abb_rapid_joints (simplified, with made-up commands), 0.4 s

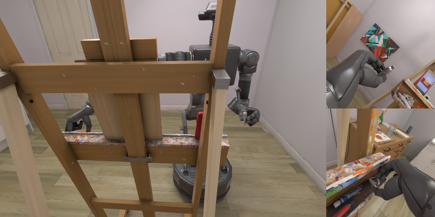R joints 108 77 -119 72 -126 49 -92, 518 -691 946, 31 -3 -95, 36 -92 15, 27, tips 14 23 125, 24 65 126, 6 65 125, -10 41 66, -21 39 59. L joints 0 6 -34 120 121 34 -44, 467 23 973, 74 -67 0, -66 -73 -18, 7, tips 15 -34 125, 24 -57 126, 6 -56 125, -10 -43 57, -22 -41 52. Torso joints 281. Camera 1075 -351 1341, -90 1 -44, 3 100 -3
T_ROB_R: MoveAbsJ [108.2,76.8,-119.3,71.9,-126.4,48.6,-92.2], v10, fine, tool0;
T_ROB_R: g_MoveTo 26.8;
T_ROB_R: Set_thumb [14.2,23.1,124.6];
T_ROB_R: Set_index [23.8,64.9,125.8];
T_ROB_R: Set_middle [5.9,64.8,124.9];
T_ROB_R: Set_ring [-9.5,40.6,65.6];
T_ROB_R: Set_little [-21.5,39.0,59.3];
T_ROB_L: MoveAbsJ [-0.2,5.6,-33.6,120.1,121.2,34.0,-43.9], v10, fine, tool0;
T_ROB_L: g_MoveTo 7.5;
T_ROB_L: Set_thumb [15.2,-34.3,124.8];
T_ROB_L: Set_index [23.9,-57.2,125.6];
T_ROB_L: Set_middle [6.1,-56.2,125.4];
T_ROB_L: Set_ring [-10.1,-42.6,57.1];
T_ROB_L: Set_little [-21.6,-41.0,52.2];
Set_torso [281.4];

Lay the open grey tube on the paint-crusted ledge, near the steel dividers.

T_ROB_R: MoveAbsJ [94.1,77.9,-100.6,71.8,-129.0,51.5,-95.2], v200, fine, tool0;
T_ROB_R: g_MoveTo 21.2;
T_ROB_R: Set_thumb [15.0,28.6,124.7];
T_ROB_R: Set_index [23.7,64.8,125.8];
T_ROB_R: Set_middle [5.9,64.7,124.9];
T_ROB_R: Set_ring [-9.6,41.0,64.9];
T_ROB_R: Set_little [-21.4,39.1,58.6];
T_ROB_L: MoveAbsJ [-0.1,5.7,-33.7,120.2,121.3,34.2,-44.0], v10, fine, tool0;
T_ROB_L: g_MoveTo 0.0;
T_ROB_L: Set_thumb [15.7,-42.3,122.8];
T_ROB_L: Set_index [23.1,-53.0,124.3];
T_ROB_L: Set_middle [5.8,-51.8,123.7];
T_ROB_L: Set_ring [-10.2,-42.6,56.9];
T_ROB_L: Set_little [-21.2,-41.0,52.4];
